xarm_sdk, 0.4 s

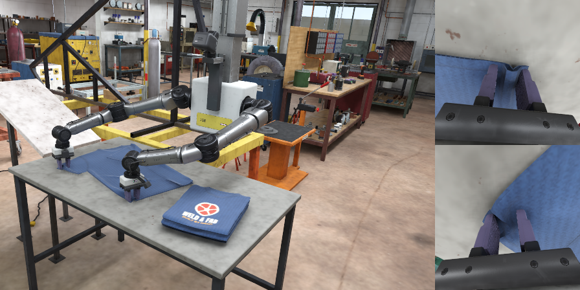R 505 -647 15, 0 0 -100, -94 35 0, 29. L 557 -133 15, 0 0 -100, 94 -34 0, 30. Base. Camera 1614 826 762, -84 -44 -32, -48 87 7
right.set_servo_cartesian([505.4, -646.8, 14.8, -179.8, 0.0, -110.3])
right.set_gripper_position(258)
left.set_servo_cartesian([556.9, -133.3, 14.7, 180.0, -0.1, 69.8])
left.set_gripper_position(272)
base.move(0.0, 0.0, 0.0)

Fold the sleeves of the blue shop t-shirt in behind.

right.set_servo_cartesian([498.6, -643.9, 11.7, -179.7, 0.1, -110.3])
right.set_gripper_position(188)
left.set_servo_cartesian([550.2, -129.9, 11.7, 179.9, -0.1, 69.9])
left.set_gripper_position(155)
